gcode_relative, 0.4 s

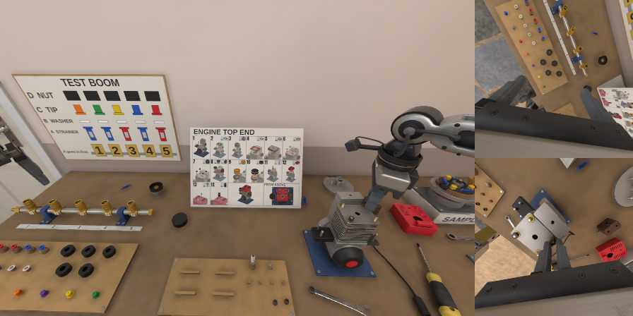R 385 -390 199, 0 0 -100, 76 -65 0, 11. L 410 361 312, 27 11 -96, 66 -74 10, 110. Base. Camera 128 -14 542, 82 -13 -55, -16 -99 0

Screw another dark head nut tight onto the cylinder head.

T1 G91 G1 X-2.2 Y3.9 Z0.4 A0.1 B0.1 C-43.3 S0.2
